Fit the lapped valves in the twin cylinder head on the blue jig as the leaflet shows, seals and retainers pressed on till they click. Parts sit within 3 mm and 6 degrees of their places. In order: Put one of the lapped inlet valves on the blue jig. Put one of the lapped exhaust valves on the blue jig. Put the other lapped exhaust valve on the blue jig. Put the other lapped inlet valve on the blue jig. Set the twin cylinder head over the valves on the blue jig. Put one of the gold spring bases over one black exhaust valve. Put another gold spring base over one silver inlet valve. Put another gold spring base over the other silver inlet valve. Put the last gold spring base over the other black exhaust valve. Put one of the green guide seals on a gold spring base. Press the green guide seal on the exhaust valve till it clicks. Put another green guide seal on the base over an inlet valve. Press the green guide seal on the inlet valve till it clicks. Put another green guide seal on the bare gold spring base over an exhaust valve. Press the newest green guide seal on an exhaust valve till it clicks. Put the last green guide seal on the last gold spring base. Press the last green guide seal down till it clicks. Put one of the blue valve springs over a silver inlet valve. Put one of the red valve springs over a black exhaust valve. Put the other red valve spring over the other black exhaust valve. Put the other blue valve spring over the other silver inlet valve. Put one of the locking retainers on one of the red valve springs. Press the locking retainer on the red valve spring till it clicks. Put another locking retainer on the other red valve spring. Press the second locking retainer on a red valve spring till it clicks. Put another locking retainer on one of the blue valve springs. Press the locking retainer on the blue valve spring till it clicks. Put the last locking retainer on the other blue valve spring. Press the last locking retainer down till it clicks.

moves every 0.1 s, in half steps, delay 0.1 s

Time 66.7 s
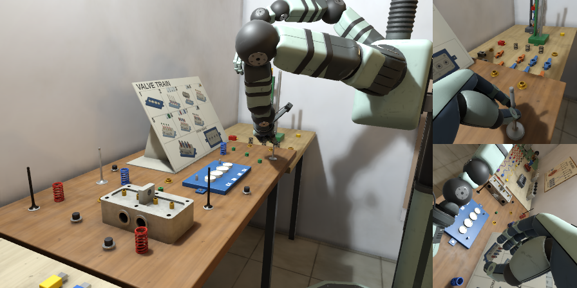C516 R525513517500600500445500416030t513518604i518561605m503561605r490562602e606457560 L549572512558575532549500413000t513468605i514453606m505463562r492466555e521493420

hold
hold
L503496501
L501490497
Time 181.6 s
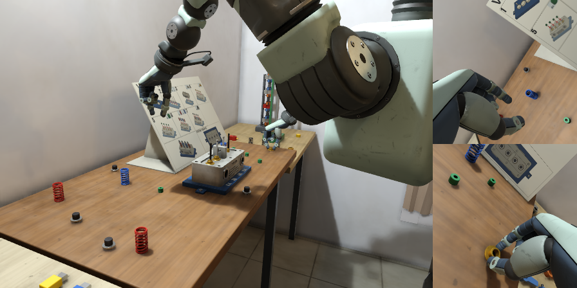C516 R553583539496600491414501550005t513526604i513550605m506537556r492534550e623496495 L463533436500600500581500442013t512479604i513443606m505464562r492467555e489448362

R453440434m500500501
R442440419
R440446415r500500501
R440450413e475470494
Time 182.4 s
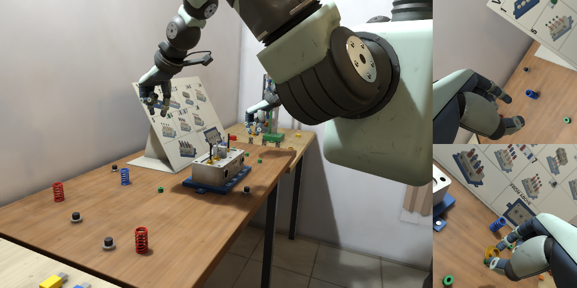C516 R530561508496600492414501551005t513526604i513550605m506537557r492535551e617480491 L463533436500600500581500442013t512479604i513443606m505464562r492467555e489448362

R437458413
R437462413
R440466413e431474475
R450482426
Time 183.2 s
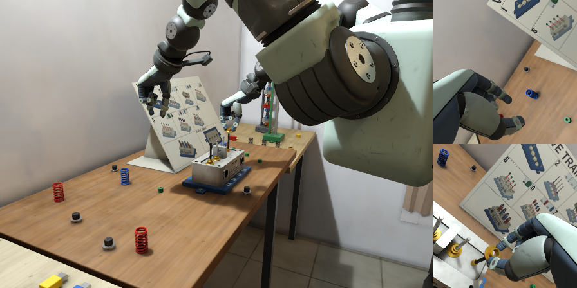C516 R510552479496600492414500551005t513526604i513550605m506537557r492535551e594469483 L463533436500600500581500442013t512479604i513443606m505464562r492467555e489448362

hold
hold
R501500502
R502504504
R502508504
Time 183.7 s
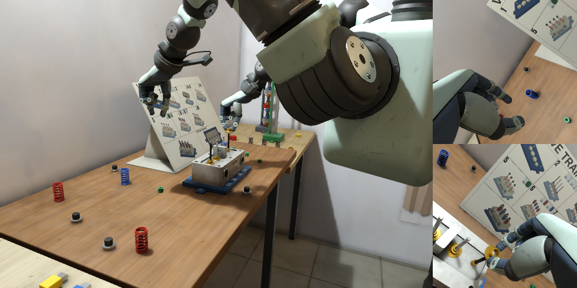C516 R510552480496600492414500551005t513526604i513550605m506537557r492535551e594470483 L463533436500600500581500442013t512479604i513443606m505464562r492467555e489448362

R501512502499502503500
R502524499
R503538496500500500500
R503548496
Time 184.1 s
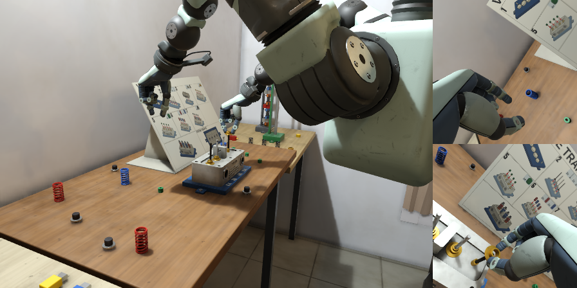C516 R510556480494599491414500551005t513526604i513550605m506537557r492535551e593472484 L463533436500600500581500442013t512479604i513443606m505464562r492467555e489448362

R502552499
R502548499
R500538500
R502520499
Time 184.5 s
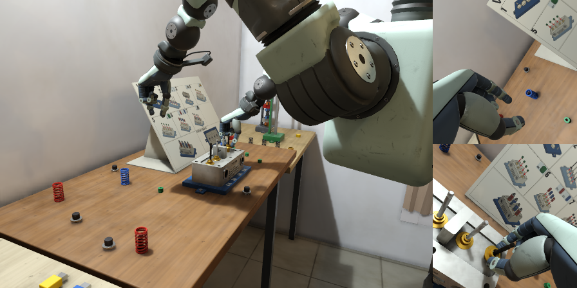C516 R510566480495599491414500551005t513526604i513550605m506537557r492535551e590477486 L463533436500600500581500442013t512479604i513443606m505464562r492467555e489448362

hold
hold
R502500499t500502500i500498500
Rt500499500i500499500
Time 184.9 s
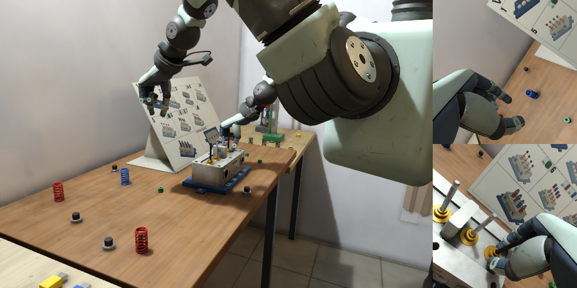C516 R510569480495600491414500551005t513526604i513550605m506537557r492535551e589479486 L463533436500600500581500442013t512479604i513443606m505464562r492467555e489448362

Ri500501500
Rt500499500
Rt500499500i500502500
Rt500498500i500502500
Ri500503500
Rt500498500
R502486499i499502500
R501464497
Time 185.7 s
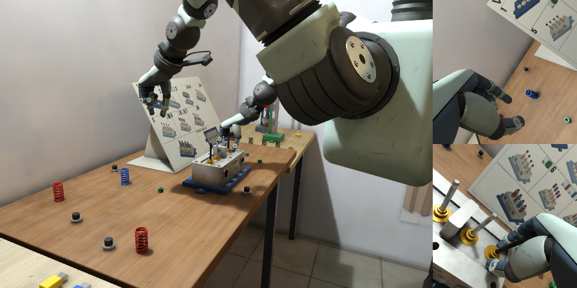C516 R510569480495599491414500551009t512523604i513552604m506537557r492535551e589479486 L463533436500600500581500442013t512479604i513443606m505464562r492467555e489448362

R502436499t501500500i499502500m500500502r500500501e519470493
R504414503t500501500r500499503e526460490
R505420524502500499500m499501503r500499504
R507448561504498498500i500501501m499500502
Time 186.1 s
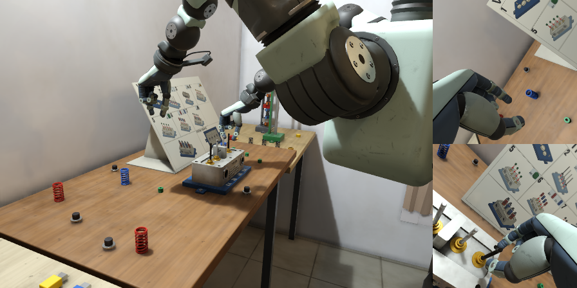C516 R510557481495599491414500551010t513523604i513554605m506537558r492535552e593473485 L463533436500600500581500442013t512479604i513443606m505464562r492467555e489448362

R507474590504498498500i500501501
R509490600504500498500m500500502r500500501
R508498589504500498500
R508500569504498498500m500500502
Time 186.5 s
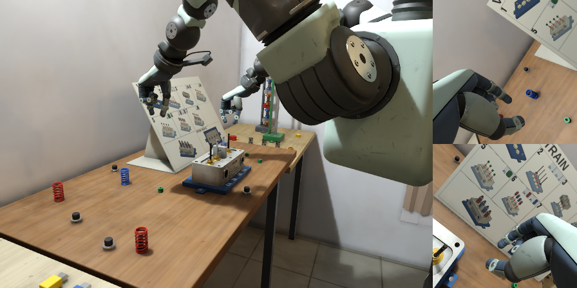C516 R511550500497600494414500551010t513523604i513556606m505537561r492534555e599472486 L463533436500600500581500442013t512479604i513443606m505464562r492467555e489448362

R506500541
R503498516
hold
hold
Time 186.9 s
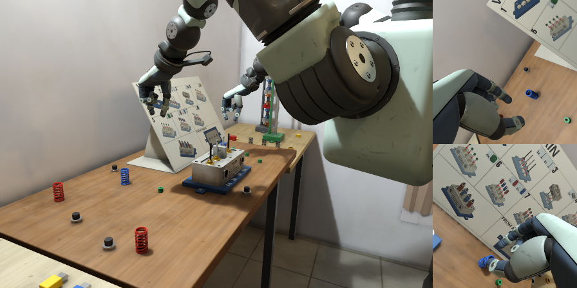C516 R512550508497600495413500550010t513523604i513556606m505536562r492534555e599473486 L463533436500600500581500442013t512479604i513443606m505464562r492467555e489448362

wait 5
Rt500499501i500502500m500500501
R501500497t500492502i500510502m500501510
Rt500480502i501521502m499510528
Rt500472499i504527499m499535540
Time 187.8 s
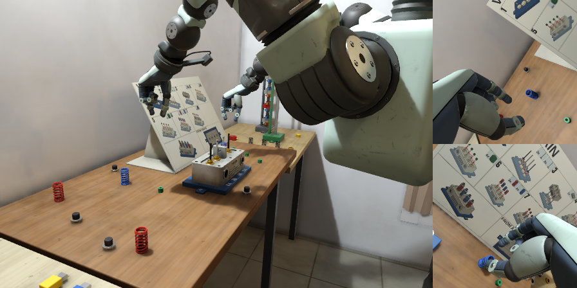C516 R512550508497600495413500550017t512519606i513562607m505536567r492534555e599473486 L463533436500600500581500442013t512479604i513443606m505464562r492467555e489448362

Rt500473497i507523496m499545533
Rm501539516
Rm501525503
Rm501513499
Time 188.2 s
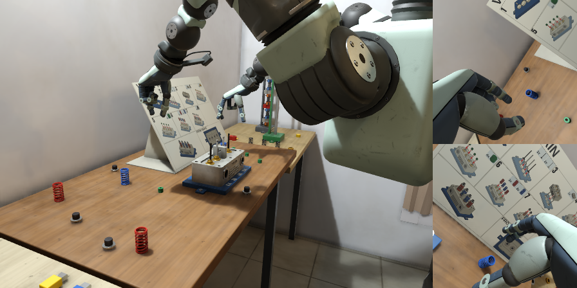C516 R512550508497600495413500550078t512491604i519584606m504580606r492534555e599473486 L463533436500600500581500442013t512479604i513443606m505464562r492467555e489448362

Rm501507500
hold
R504508509502502499500t500503501i501499500m500495500
R507526530t500507502i501495500m500491500
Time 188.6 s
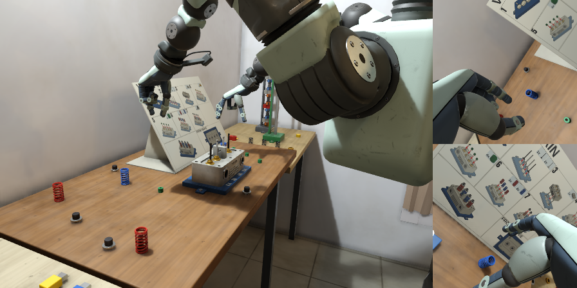C516 R512551508497600496413500550081t512490603i519585606m505588605r492534555e599473487 L463533436500600500581500442013t512479604i513443606m505464562r492467555e489448362

R511548552504500498500t500510502i500492500m500489500
R515566570505500497500t500511501i500494499m500489500
R517572578505500497500t500511500m500489500
R518574580505502497500t500508499i500496499m500488500
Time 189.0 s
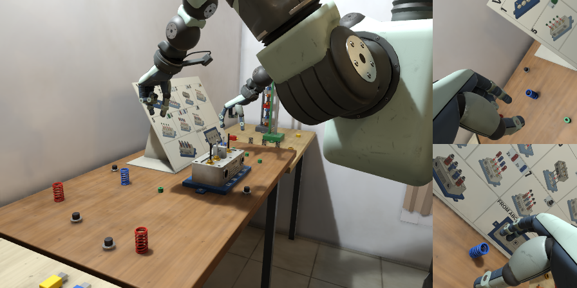C516 R515564522499600498414500550060t513502605i520575606m505575605r492534555e596482490 L463533436500600500581500442013t512479604i513443606m505464562r492467555e489448362

R516566572t500508499i500494499m500488500
R514554558504500498500t500509500i500491500m500488500
R509534538504500498500t500510500i500489500m500495500
R505514515t500511500i500489500m500495500
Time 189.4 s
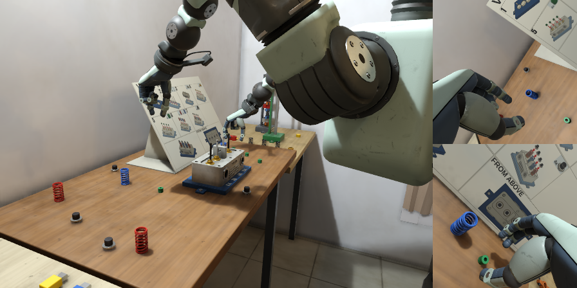C516 R517576535501600501414501551039t512512605i520567606m505561605r492534555e592492491 L463533436500600500581500442013t512479604i513443606m505464562r492467555e489448362

Rt500500499i500498500m500498500
Rt500504499i500498499m500494499r500500499
Rt500499500i500498500m500498500r500500501
Rt500504500i500495500r500500501
